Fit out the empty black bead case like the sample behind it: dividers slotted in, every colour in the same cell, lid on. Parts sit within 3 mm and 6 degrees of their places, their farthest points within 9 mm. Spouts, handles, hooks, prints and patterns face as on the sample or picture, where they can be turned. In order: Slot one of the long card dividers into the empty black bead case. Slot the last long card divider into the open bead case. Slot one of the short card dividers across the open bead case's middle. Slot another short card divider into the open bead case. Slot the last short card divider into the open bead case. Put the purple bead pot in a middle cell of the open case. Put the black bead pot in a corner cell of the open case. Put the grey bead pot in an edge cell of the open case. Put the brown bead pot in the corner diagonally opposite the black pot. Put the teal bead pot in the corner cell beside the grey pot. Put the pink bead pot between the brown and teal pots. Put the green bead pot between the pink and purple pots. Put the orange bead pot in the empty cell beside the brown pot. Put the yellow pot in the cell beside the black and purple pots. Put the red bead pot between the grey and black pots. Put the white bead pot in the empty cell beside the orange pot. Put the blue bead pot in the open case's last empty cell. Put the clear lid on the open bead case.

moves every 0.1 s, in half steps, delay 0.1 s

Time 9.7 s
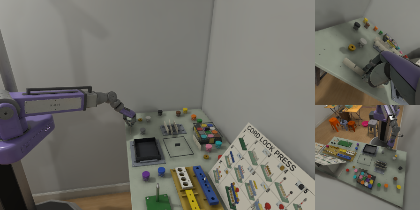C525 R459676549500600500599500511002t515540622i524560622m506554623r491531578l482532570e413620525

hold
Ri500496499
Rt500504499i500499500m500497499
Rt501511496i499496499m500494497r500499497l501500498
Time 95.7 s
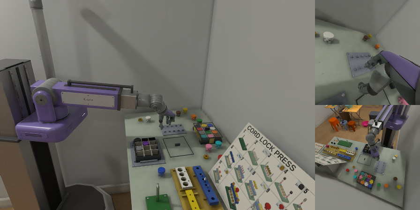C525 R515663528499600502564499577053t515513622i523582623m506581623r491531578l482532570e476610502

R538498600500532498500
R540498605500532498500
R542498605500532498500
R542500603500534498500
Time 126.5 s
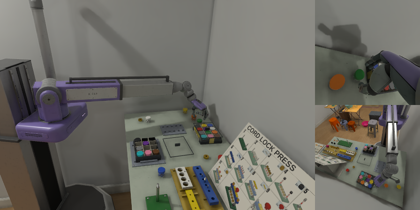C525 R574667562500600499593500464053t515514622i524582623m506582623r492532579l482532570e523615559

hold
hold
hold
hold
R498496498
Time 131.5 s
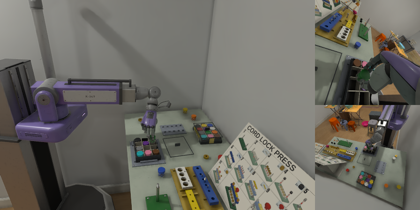C525 R494658487501600500475501403028t515523622i523566623m505566623r492528566l484530557e472606511

R480502480500510502500
hold
hold
hold
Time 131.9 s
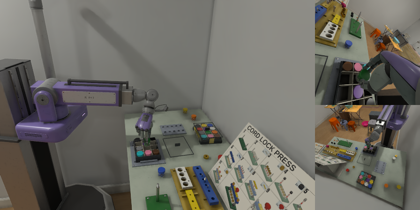C525 R489659482500600500466500406028t515523622i523566623m505566623r492528566l484530557e469607507

hold
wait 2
R500500498t500520495r500501498l500501500
hold
hold
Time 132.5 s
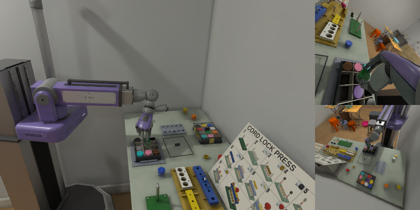C525 R489659482500600500466500406028t515523622i523566623m505566623r492528565l483531557e470607507

Rt501520494r499501498
R498500500
R496508498498500498500
R494516495498500496500
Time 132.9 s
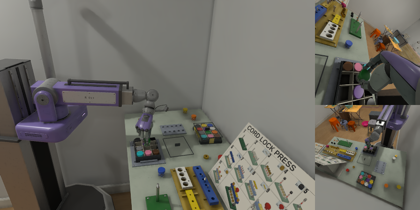C525 R489659482500600500466500406028t514523622i523566623m505566623r492529564l483531557e470607507

R496524496
R498530498500500498500
R498532500
R498526500500500498500
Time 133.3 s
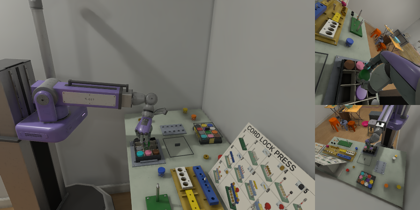C525 R488665482502600499466500406028t514523622i523566623m505566623r492529564l483531557e469612507

R498514498
R498506498
hold
hold
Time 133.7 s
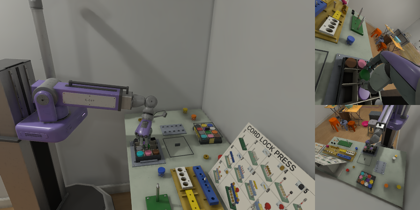C525 R488668482502600499466500406028t514523622i523566623m505566623r492529564l483531557e468615507

Rt502515496i499492498m500492498
R500500498t500505499i500497499m500497499r500500499
Rt500499500i500501500m500501500r500500501l500500501
Rr499500500l499500500
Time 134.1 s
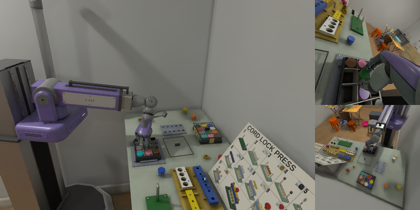C525 R488668482502600499466500406029t514522622i524566623m505566623r492529564l483531557e468615507

Ri500501500m500501500r500500499l500500499
Rt500499500i500501500m500501500r500500499l501500500
R498496500t500497500i500503500m500503500l501500500
R500492500t500494500i500509500m500509500r500500503l501499504
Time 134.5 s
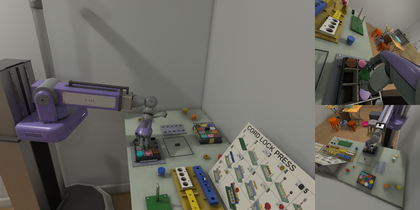C525 R488668482502600499466500406033t514521622i524569623m505568623r492529565l483531556e468615507

R502480502t501491500i500511500m500511500l500500508
R505470507500496500500i500510500m501510500r500502509l500500506
R516470520500490500500t501497500l500501509
R528480537500482500500r499501506l500501505
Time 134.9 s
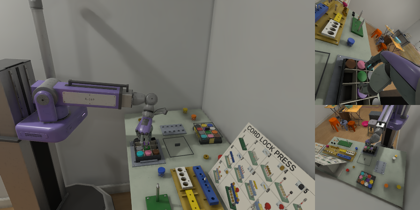C525 R489664483502600499468500405052t515512622i524580623m506580623r492530571l483531562e469612508

R546490557500472500500t500501500r499501503
R559496572500466500500t500501500r499501503l500501502
R566498579500462500500l500501502
R568500583502460500500l500501502
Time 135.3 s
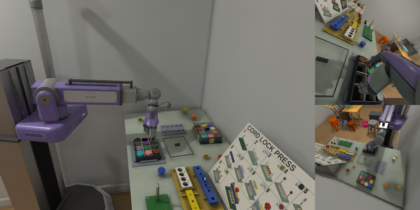C525 R500662496502600499487499401053t515513622i524581623m506581623r491531577l482532567e473610517

R570500586502458500500r500500501l500501502
R570498585502460500500
R570498584500460500500
R568498581500460498500l500500501
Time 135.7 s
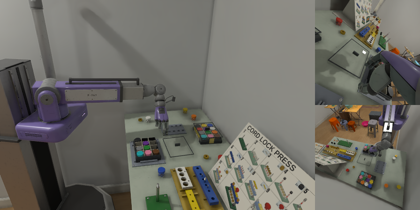C525 R514662514501600500516500401053t515513622i524581623m506581623r491531578l482533569e481610531

R568498583502458498500l500500501
R568498583502460500500
R570500584502460500500l500500501
R570500584502458498500
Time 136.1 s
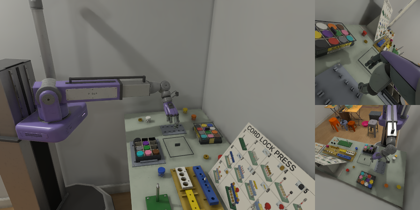C525 R529662531500600500543500410053t515513622i524581623m506581623r491531578l482533570e488610544

R570500584502458498500
R568502581500460498500
R570504584500460498500
R568506581502460500500
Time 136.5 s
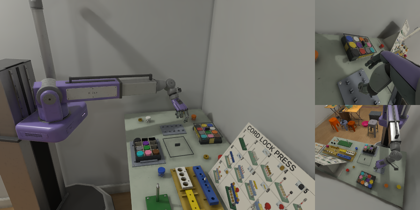C525 R544663549500600500568499426053t515513622i524581623m506581623r491531578l482532570e498611555

R568506583502460500500
R568506583502460498500
R566506579502460498500
R563508575500464498500
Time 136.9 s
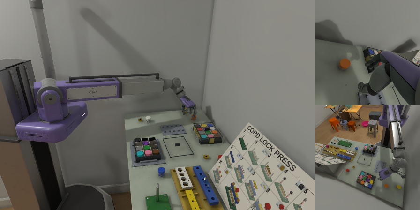C525 R558665567500600500586500449053t515513622i524581623m506581623r491531578l482532570e508612565

R546510557500472498500
R530512539502480498500
R516506518
hold
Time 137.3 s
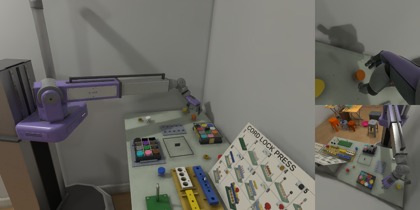C525 R567668578500600500594500465053t515513622i524581623m506581623r491531578l482532570e517615572

hold
hold
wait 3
R496496498
hold
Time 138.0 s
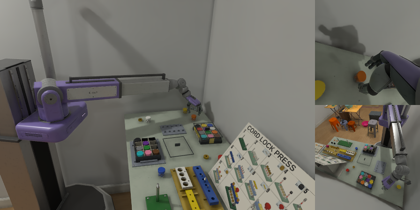C525 R567668578500600500594500465053t515513622i524581623m506581623r491531578l482532570e517615572

hold
hold
R500508500t500503500i500496500m500496500
R500520500500498500500t500505500i500495500m500494500
R498526500i500495500
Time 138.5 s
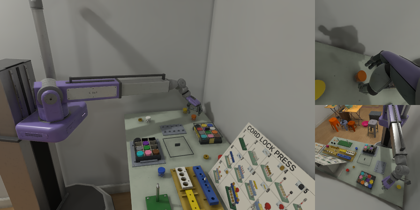C525 R567669578500600500594500465050t515515622i524579623m506579623r491531578l482532570e517616572

R496524498i500495500m500494500
R498514498i500495500m500494500
Rt500501500i500495500m500494500
Rt500502500i500495500m500494500
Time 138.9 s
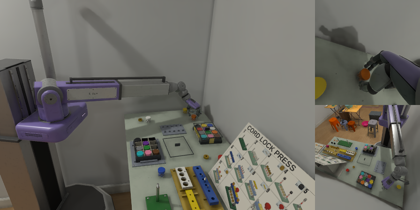C525 R567673578500600500594500466040t515518622i524574623m506573623r491531578l482532570e517620572

Rt500504500i500495500m500494500
Rt500505500i500495500m500494500
Rt500506500i500495500m500494500
Rt500501500i500495500m500499500
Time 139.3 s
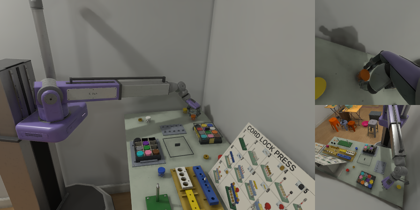C525 R567674578500600500594500466031t515520622i524567623m506566624r491531578l482532570e517620572

R498494498t500505499i500498500m500496499
R494478495t501514497i499495499m499493497r500499497l501499498
R491456489500496500500t501521494i499492498m499489496r501499496l502499496
R480436476500490500500
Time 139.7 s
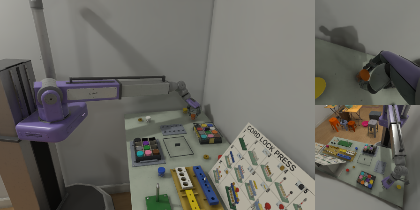C525 R567671577500600500594500466029t515521622i524566623m506565624r491531577l482532569e517619572

R470430461500484500500t501520495i499490498m500488496r500499496l502500496
R458444443500480500500r500499496l501499496
R449464430500474500500r500499496
R440478418500468500500r500499496l501499496
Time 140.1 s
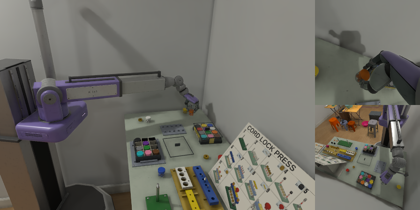C525 R560659568500600500598500478028t515522622i524565623m506565624r492530573l484531563e511608563

R435484409500464500500t502522493i498489497m499488495r500499496l501500496
R431488407500464500500t502523493r500499496
R429492404500462500500r500499496l500500498
R429494404500462500500m500488495r500499496l500500498
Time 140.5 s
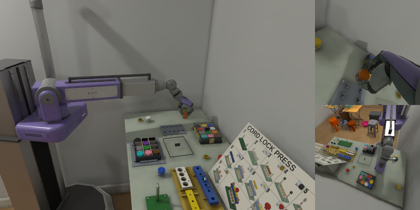C525 R547656550500600500600500504028t515522622i524565623m505564624r492529569l484531559e497605541

R431494405500462502500
R431496407500464502500
R431498405500462502500r500500497
R429500404500462500500
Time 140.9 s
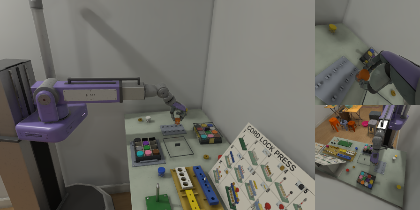C525 R533656531500600500595500530028t515522622i524565623m506564624r492528566l484530557e484605518

R431502407500462500500
R431504405498462502500
R431504405498462502500
R430506402500462502500
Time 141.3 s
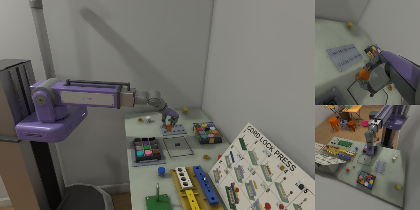C525 R519656511501600500584499555028t515522622i524565623m506564624r492528565l484531557e473605496

R431508405500462502500
R433508407498464502500
R438506413498466502500
R451506433500472502500
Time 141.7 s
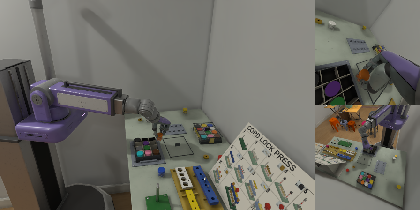C525 R504658492501600500567499574028t515522622i524565623m506564624r492528565l484531557e465606477

R467504452500480502500
R483502474
hold
hold
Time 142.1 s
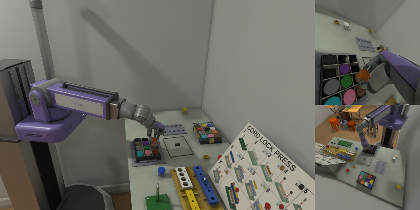C525 R499659484501600501557499582028t515522622i524565623m506564624r492528565l484531557e461607467

R500500500498500502500
hold
R498498500
hold
hold
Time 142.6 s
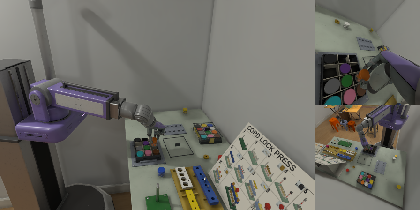C525 R499659484500600500557500582028t515522622i524565623m506564624r492528565l484531557e462607467

hold
R500500500
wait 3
R500508502500500498500
R502520502
R502530502500500498500
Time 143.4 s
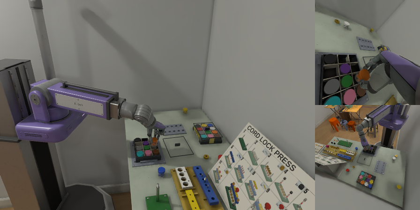C525 R499660484500600500558500582028t515522622i524565623m506564624r492528565l484531557e462608467

R500534500
R498536500
R498532500
R498520500
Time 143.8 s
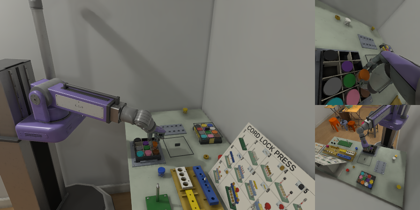C525 R499667485501600500558499582028t515522622i524565623m506564624r492528565l484531557e462613467

hold
Ri497488497r500501498
hold
Rt501517496i498491498m500491497
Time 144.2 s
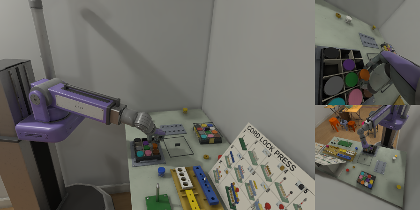C525 R499669485501600500557500582028t515522622i524565623m506564624r492528565l484531557e462615467

R500502498t500506499i500497500m500497499r500499500
Rt500499500i501500500m500501500
Ri501500500
Rt500499500i500500499m500500499
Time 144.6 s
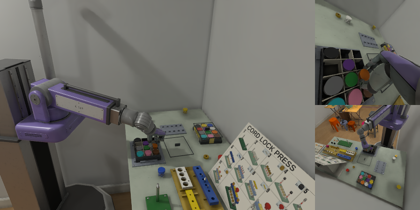C525 R499669485501600500557500582030t516522622i524567623m506566624r493528565l484531557e462615467

Rt500498500i500500499m500500499
Rt500496500i500502499m500502499
R498500500t499492500i500508500m500508499r500500503l500500502
R498496500t499488500i499513500m500515499r499501505l499500508
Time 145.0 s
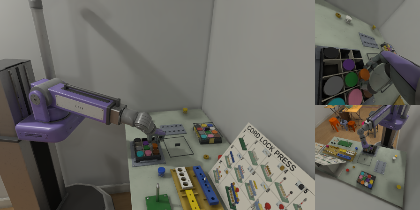C525 R499669485501600500558500582031t516521622i525568623m506567623r493528566l484530557e462615467

R500480502t499485500i499512500m500514500r499501506l499500507
R505466509t500491500i499507500m500508500r499503507l499502510
R513468527t500499500r500502505
R521480548500502500500t500505500r500502505
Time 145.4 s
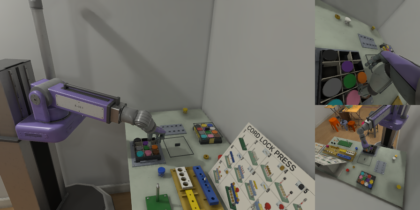C525 R500666486501600500558500582059t515507622i524581623m506582623r492529573l482531564e462613468

R533490574500506500500t500506500
R543494593502506500500l500501502
R548496601502506498500
R548496603502506498500l500500502
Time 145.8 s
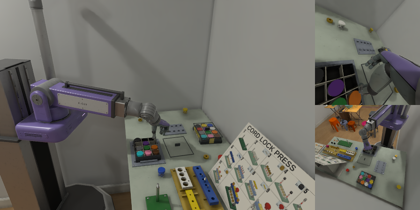C525 R506663500500600500560500580054t515513622i524582623m506582623r492531578l482532569e468610480

R548496605500508500500
R548498603500508500500
R550496606502506498500
R550496606502506498500
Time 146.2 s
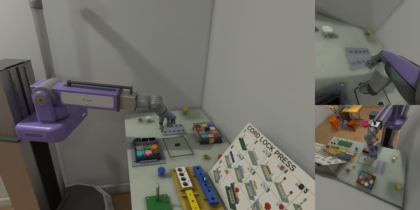C525 R516663521500600499564501577054t515513622i524582623m506582623r492531578l482532570e476610498

R548496603502506498500
R548498605502508498500
R550498606502508498500
R550498604502506498500
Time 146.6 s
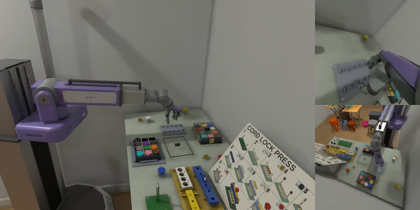C525 R527663544500600499567500574054t515513622i524582623m506582623r492531578l482532570e486610517

R550500606502506500500
R548502603500508500500
R548504603500508498500
R548504601502506498500
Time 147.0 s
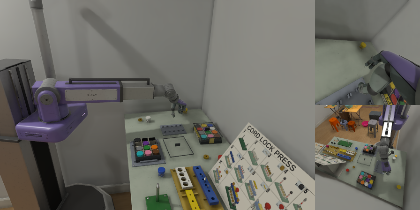C525 R536663563500600500570501571054t515513622i524582623m506582623r492531578l482532570e496611536

R548506603502506498500
R548506603502506498500
R546506599500506500500
R545508593500506500500
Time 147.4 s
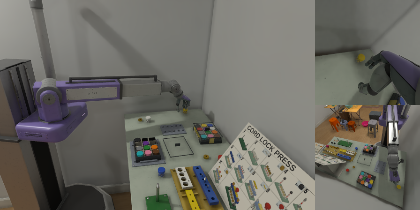C525 R547665587500600500574500567054t515513622i524582623m506582623r492531578l482532570e506612556

R535510572502506498500
R519510546
R508506523
hold
